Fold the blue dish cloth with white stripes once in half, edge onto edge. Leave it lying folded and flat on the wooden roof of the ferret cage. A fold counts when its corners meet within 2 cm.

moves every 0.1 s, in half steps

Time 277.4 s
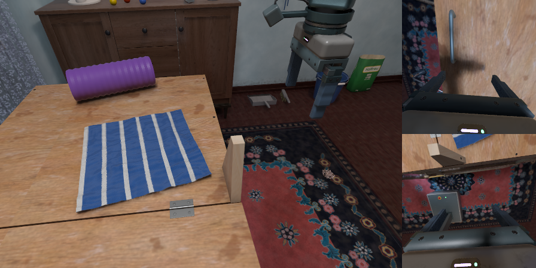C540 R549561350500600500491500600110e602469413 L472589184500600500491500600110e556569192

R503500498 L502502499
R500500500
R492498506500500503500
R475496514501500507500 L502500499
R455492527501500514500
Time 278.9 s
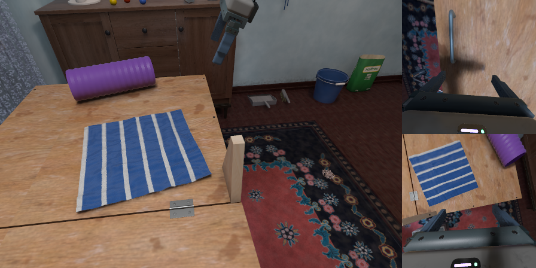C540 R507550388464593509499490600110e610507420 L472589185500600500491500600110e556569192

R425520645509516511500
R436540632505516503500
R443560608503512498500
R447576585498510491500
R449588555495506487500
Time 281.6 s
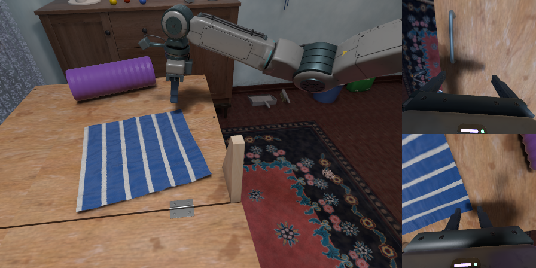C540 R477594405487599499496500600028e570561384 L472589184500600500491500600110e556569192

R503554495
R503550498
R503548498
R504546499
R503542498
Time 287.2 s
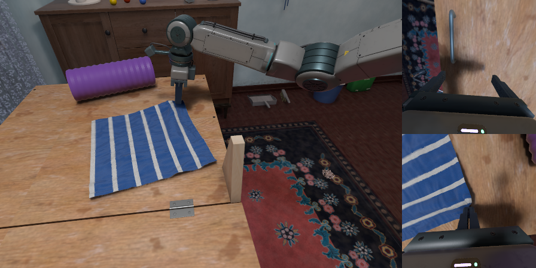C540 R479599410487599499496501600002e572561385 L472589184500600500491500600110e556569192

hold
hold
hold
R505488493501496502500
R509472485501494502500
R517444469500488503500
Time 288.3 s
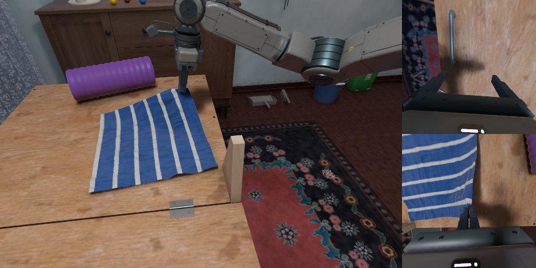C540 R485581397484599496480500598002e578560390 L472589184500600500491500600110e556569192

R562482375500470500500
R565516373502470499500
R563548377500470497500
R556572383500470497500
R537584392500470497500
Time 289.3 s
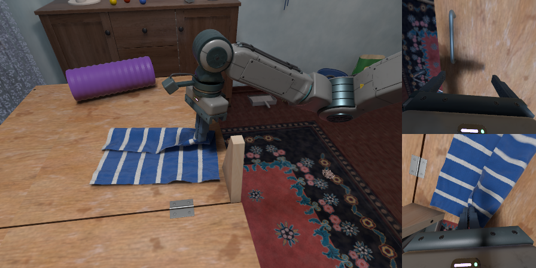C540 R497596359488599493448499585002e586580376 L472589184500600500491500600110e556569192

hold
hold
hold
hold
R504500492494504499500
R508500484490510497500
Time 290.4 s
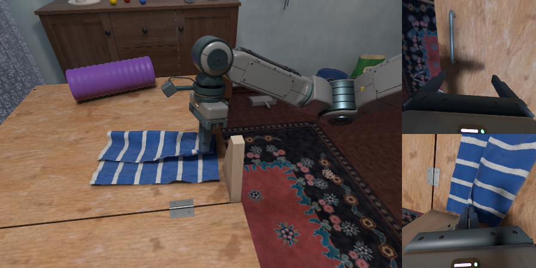C540 R500597350492597477464519591002e587580375 L472589184500600500491500600110e556569192

R513498465479520489500
R508500478487512493500
R506500488
hold
hold
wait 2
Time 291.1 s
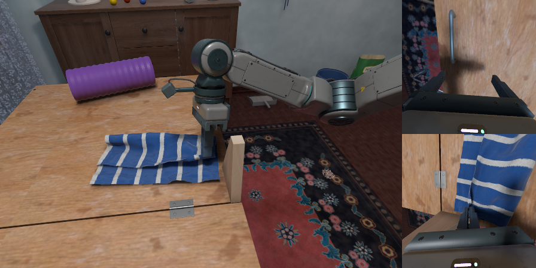C540 R501597347495595470471527592002e587581375 L472589184500600500491500600110e556569192

R503506495496502498500
R504512489492502493500
R508522481486502488500
R510530474482502486500
R510530474482502486500
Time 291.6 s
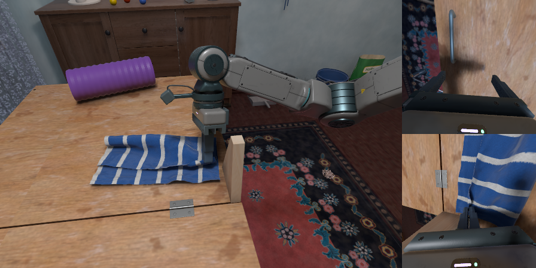C540 R502600344500593463474535590002e587581374 L472589184500600500491500600110e556569192

R510526480483502488521
R507516487
hold
hold
hold
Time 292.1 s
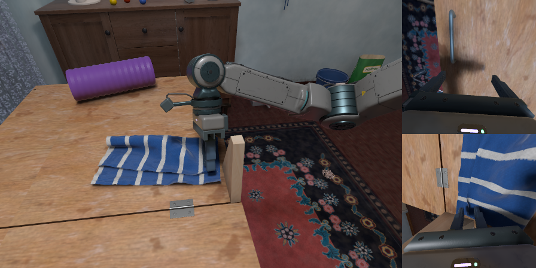C540 R503603342504591458476542588023e587582372 L472589184500600500491500600110e556569192

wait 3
R501498492494500499500
R499496486489500499500
R496488475482502499500
R488478469480502500500
R466458473492506503500
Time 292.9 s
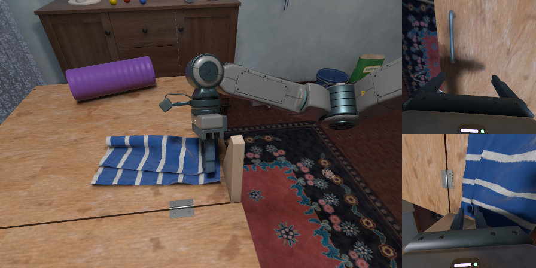C540 R502601339504587451477548584023e586582372 L472589184500600500491500600110e556569192

R438442483512508509500
R405442498521514514500
R381452510521516517500
R364468520518518519500
R354480525516518518500
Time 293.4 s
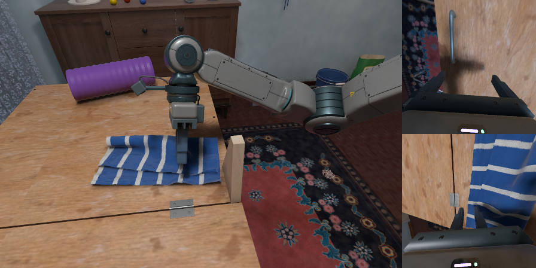C540 R484592339493591458481540590023e572579364 L472589184500600500491500600110e556569192

R350490529520518515500
R350498529524516511500
R349504527533516507500
R351510528541516504500
R357514525544514501500
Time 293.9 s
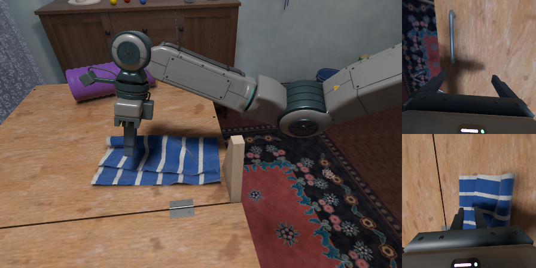C540 R454591344483595475489523597023e550567350 L472589184500600500491500600110e556569192

R369516524543514499500
R398512519536510500500
R427508514527508502500
R461504508517504502500
hold
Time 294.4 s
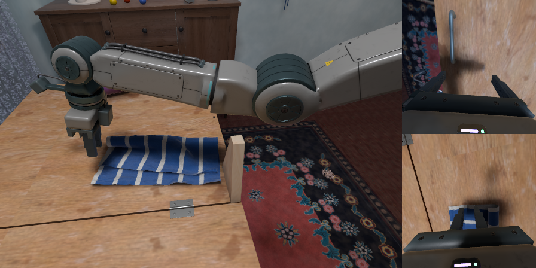C540 R435593348483598496496503600023e534549338 L472589184500600500491500600110e556569192

R497502502
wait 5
R503500500
hold
hold
R503500500
hold
hold
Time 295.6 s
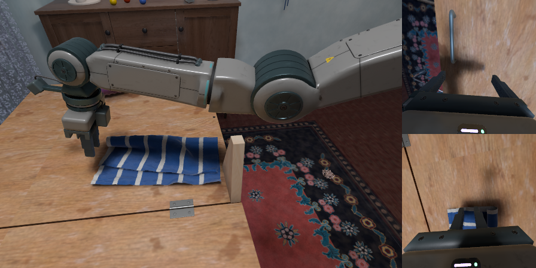C540 R434594348482598499496500600023e534548337 L472589184500600500491500600110e556569192

R504510502
R504520505
R503536508
R505544509
R503548508
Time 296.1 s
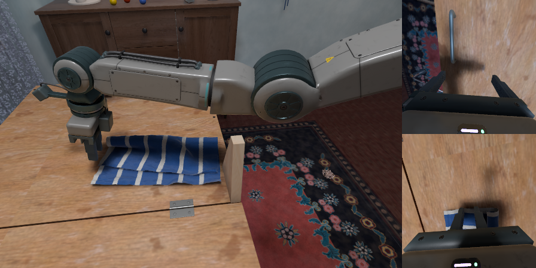C540 R434599350482598499496500600023e534548338 L472589184500600500491500600110e556569192

R504544505
R504538502
R504532499
hold
R504512499
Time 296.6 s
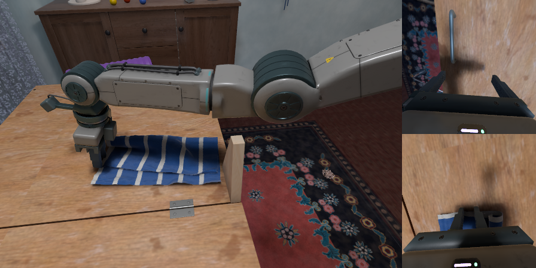C540 R434605350482598499496500600023e534548337 L472589184500600500491500600110e556569192

hold
R504506499500500500497
hold
hold
R504506499500500500496
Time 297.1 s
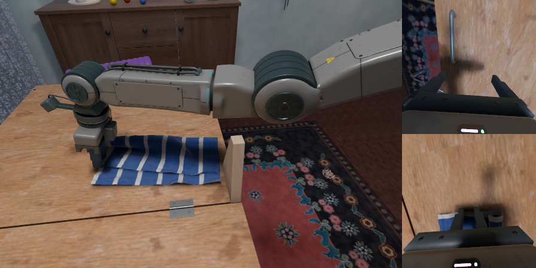C540 R434605350482598499496500600021e534548337 L472589184500600500491500600110e556569192

R504506499500500500508
R504506499500500500497
hold
hold
R504506499499500498508
hold
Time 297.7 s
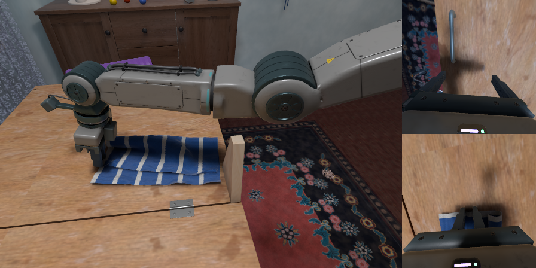C540 R434605350482598499496500600017e534549337 L472589184500600500491500600110e556569192

R504506499499500498497
hold
hold
R504506499502500499508
R504506499500500500497
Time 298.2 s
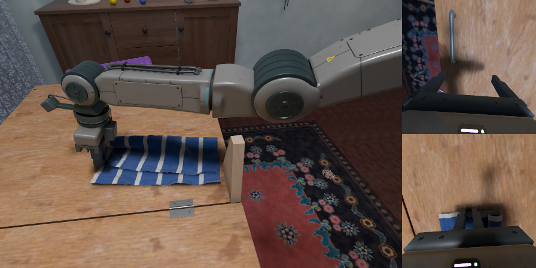C540 R434605350482598499496500600014e534548337 L472589184500600500491500600110e556569192

hold
R503506498500500500500
R503506498500500500496
R503506500500500500497
R504506499500500500497
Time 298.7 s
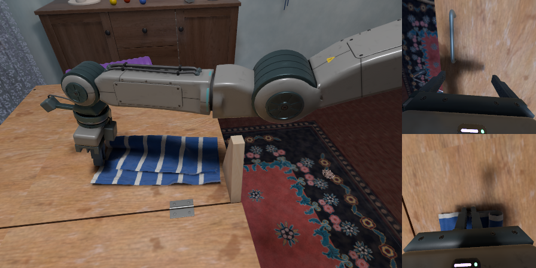C540 R434605350482598499496500600010e534548337 L472589184500600500491500600110e556569192

hold
hold
R504506499500500500497
hold
R504506499499500498497
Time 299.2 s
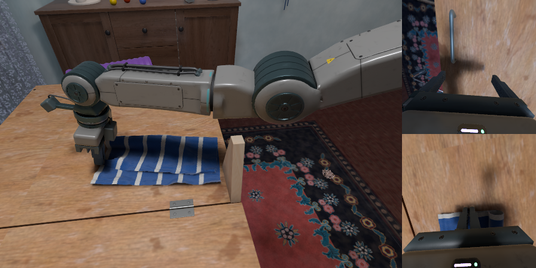C540 R434605350481598499496500600004e534549337 L472589184500600500491500600110e556569192

hold
R504506499499500498497
hold
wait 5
R503494495
R504482489
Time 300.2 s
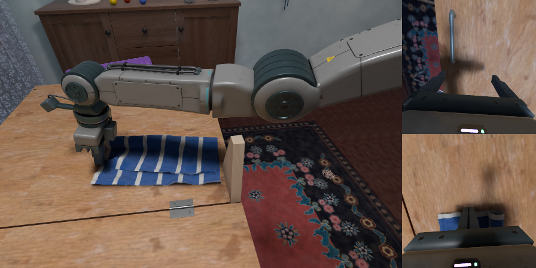C540 R434605350482598499496500600001e534548337 L472589184500600500491500600110e556569192

R503470485
R505464483
R506470488
hold
hold
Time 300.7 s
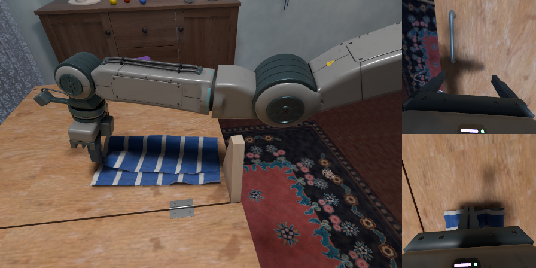C540 R434600348482598499496500600001e534550337 L472589184500600500491500600110e556569192

hold
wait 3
R503498498
hold
hold
R503500488500498500500
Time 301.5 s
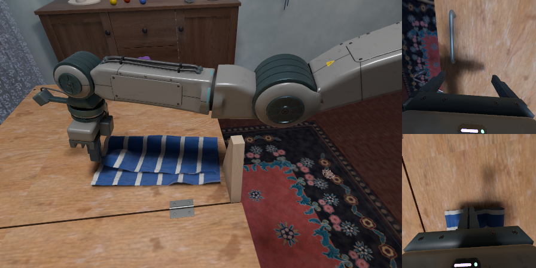C540 R434600348482598499496500600001e534549337 L472589184500600500491500600110e556569192

R504502476502496499500
R506504459500492497500
R508508448502490496500
R508510448501490494500
R507512457501492494521
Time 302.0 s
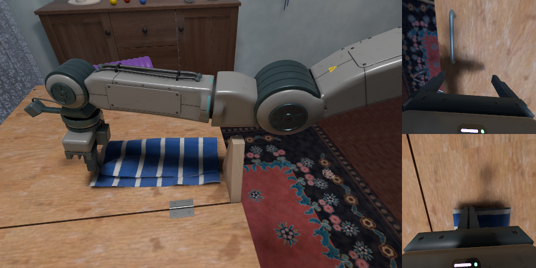C540 R435601340485599499491500600001e534550333 L472589184500600500491500600110e556569192

R505510473500494497500
R505506486
hold
hold
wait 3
R503506490
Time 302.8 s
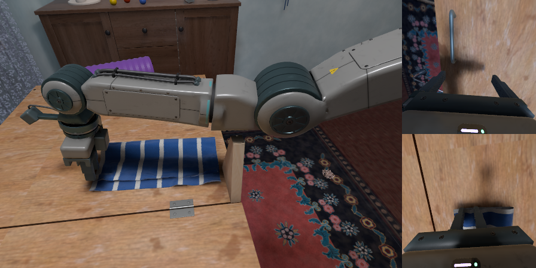C540 R435602337486599498489500599022e534550331 L472589184500600500491500600110e556569192

R501512479
R502516463
R500512452
R502490448
R505464451500498500503
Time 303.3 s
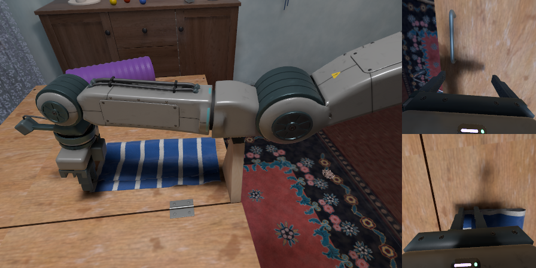C540 R435604332486599498489500599022e534551327 L472589184500600500491500600110e556569192

R516442462494492499500
R529434469489482499506
R539442482478464497500
R545456490468448497507
R553466496462436500500
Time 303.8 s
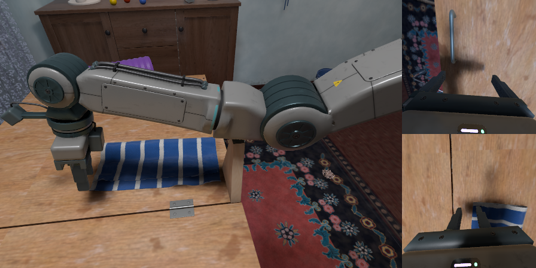C540 R439594325487599490478507597033e536555329 L472589184500600500491500600110e556569192

R558468500457432503504
R564468498455430507500
R567466498453432511505
R567468498452434517500
R568468500450436521504
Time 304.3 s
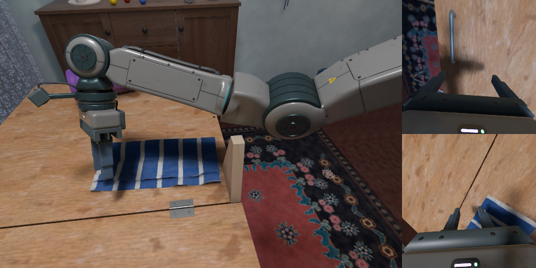C540 R451587325497590456434531568042e541559341 L472589184500600500491500600110e556569192

R567468498450438527500
R568468500449440529504
R567468498447444534500
R567468498447448536505
R567468498445452540500
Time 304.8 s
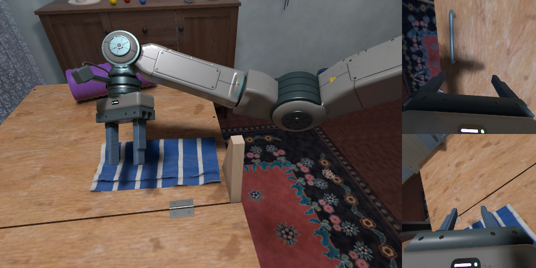C540 R463581325504569428408531525055e549565352 L472589184500600500491500600110e556569192

R567468498446454542503
R564468498446460542500
R559470497449466542500
R547478499457474533500
R536484500470482526500
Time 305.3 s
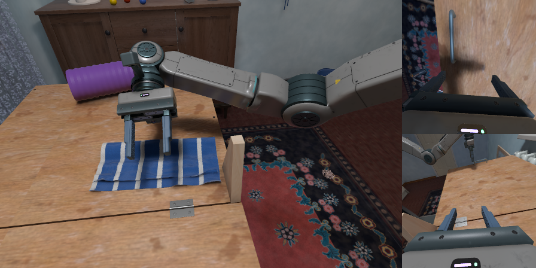C540 R474575325510545411401510494058e558570360 L472589184500600500491500600110e556569192

R522490498
hold
R506498498497498502500
hold
hold
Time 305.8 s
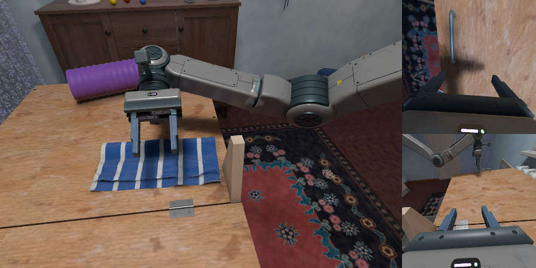C540 R478574325512537408401500487058e560571362 L472589184500600500491500600110e556569192

hold
R497502500505504496500
R491504502511506491500
R480510503524514481500
R469516506532520473500
R460522511541530465500
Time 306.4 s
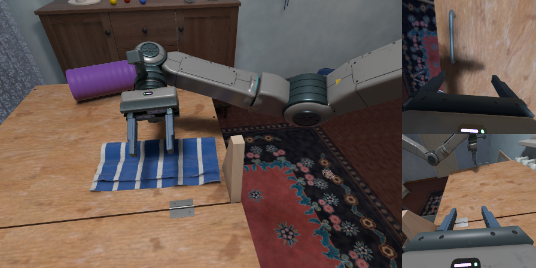C540 R476575326510542410401506492058e558569361 L472589184500600500491500600110e556569192

R453524514547536463500
R450524517552542462500
R448526515552546462500
R448526515550550466500
R448526515549552469500
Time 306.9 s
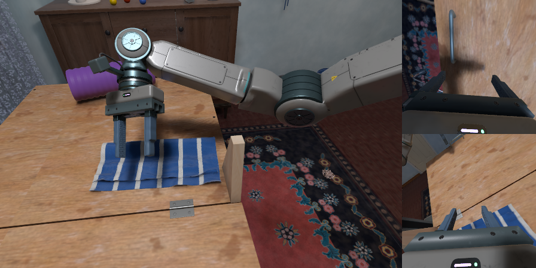C540 R465580329502569428408530526058e551565356 L472589184500600500491500600110e556569192

R447526516548556470500
R447526516547558473491
R444528516545562473500
R442528517544564475482
R440530517543568477500
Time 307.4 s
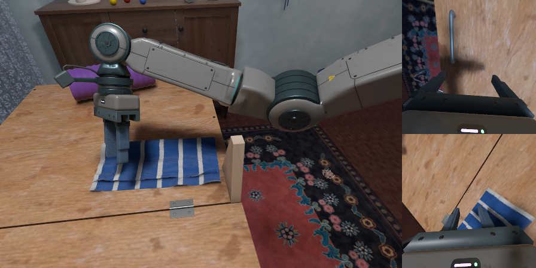C540 R454585332494588453434532568040e544561347 L472589184500600500491500600110e556569192

R441528518542570479492
R440530517542572482500
R441528518542572485493
R442526517539568492500
R448524515535562496500
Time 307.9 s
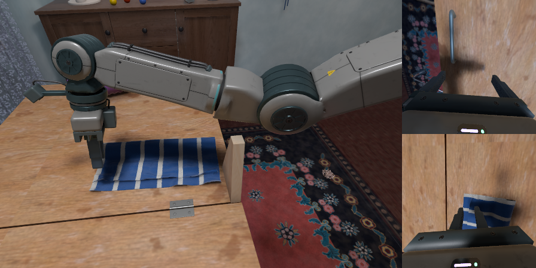C540 R442591336491598483477514596025e536553336 L472589184500600500491500600110e556569192

R461518512528550501500
R473514508521536501500
R487508505514522502500
R494504502506510501497
hold
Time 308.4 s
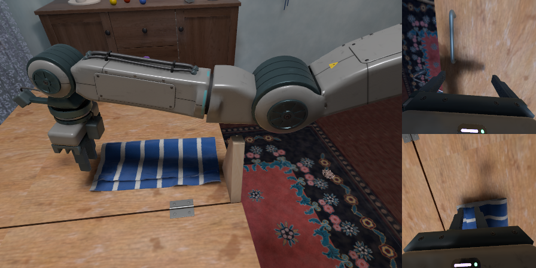C540 R436594338489599500502500600025e532548331 L472589184500600500491500600110e556569192

hold
hold
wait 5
R503502500
hold
hold
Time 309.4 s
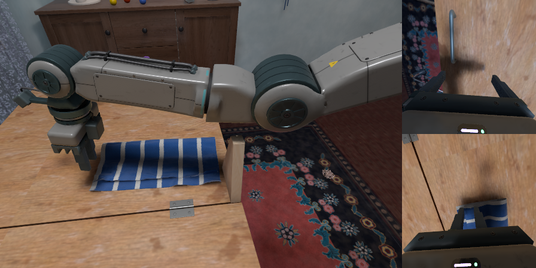C540 R435594338489599500502500600022e532547331 L472589184500600500491500600110e556569192

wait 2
R503492500e495482497 L503494500e494486499
R503480500e495470497 L503480500e494474499
R503462500e495454497 L503464500e494458499
R504446499e495442497 L502448499e492444499
R504434499e493434498 L502436499e492436499
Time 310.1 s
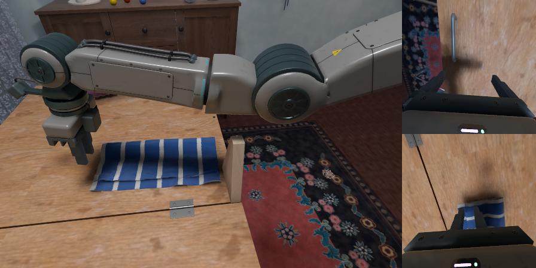C540 R435589338489599500502500600022e532543331 L472584184500600500491500600110e556565192

R504436499e495434497 L502436499e492434499
R504440499e495432497 L503440498e493436498
R504444499e495432497 L503444500e494436499
R504446499e495430497 L503444500e494436499
R504442499e495430497 L503442500e494434499
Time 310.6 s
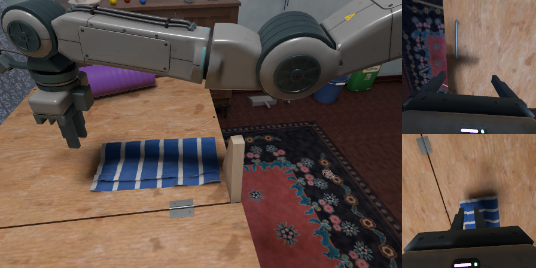C540 R435576338489599500502500600022e532532331 L472571184500600500491500600110e556553192

R504442499e495430497 L503442500e494434499
R503440500e493428498 L503442498e494434499
R503442500e493430498 L502444499e494434499
R503444500e493430498 L502444499e494436499
R503444498e495432497 L502446499e494436499
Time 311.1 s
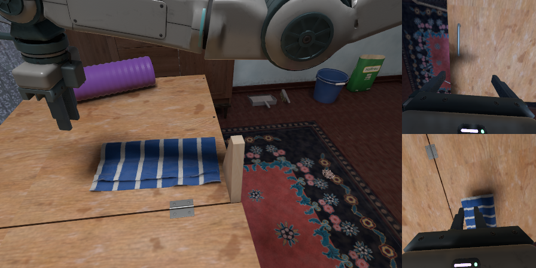C540 R435565338489599500502500600022e532521331 L472560184500600500491500600110e556542192

R503450498e495432497 L503450500e497438500
R504462499e495438497 L503462500e497446500
R504478499
hold
hold
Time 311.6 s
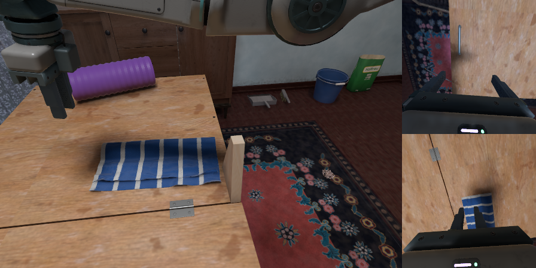C540 R436559338489599500502500600022e532513331 L472554184500600500491500600110e556534192

L502500499
hold
hold
hold
R514508499
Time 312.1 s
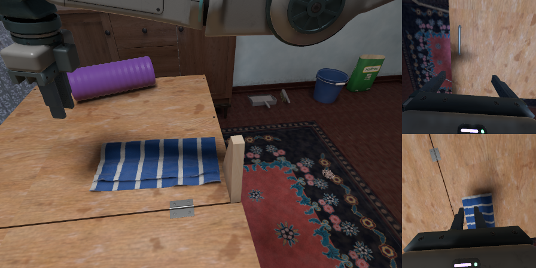C540 R435559338489599500502500600022e532513331 L472554184500600500491500600110e556534192

R526520500
R550546502502498499500
R571566503502494499500
R592586504502492496500
R605596504500492497500
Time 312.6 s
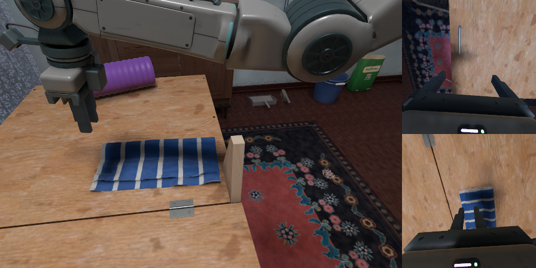C540 R444568338490599500499500600022e540526333 L472554184500600500491500600110e556534192

R612602504499492496500
R613604505500490497500
R609600503499490496500
R601594505502492496500
R581574503500494497500
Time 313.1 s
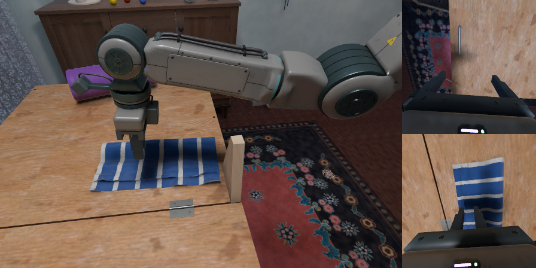C540 R467589339492600500493499600022e560546337 L472554184500600500491500600110e556534192

R560554502500496497500
R536532500
R517516499
hold
hold
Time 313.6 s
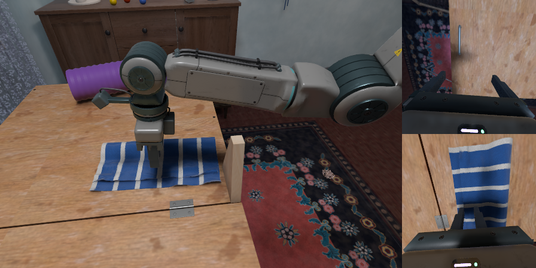C540 R472594340493600500492500600022e567551339 L472554184500600500491500600110e556534192

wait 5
R500500497
hold
hold
hold
R503510500
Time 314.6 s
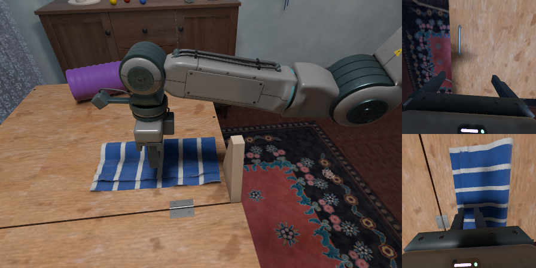C540 R472594340493600500492500600022e566551338 L472554184500600500491500600110e556534192

R503522500
R503538500
R501546502
R503548500
R501544502
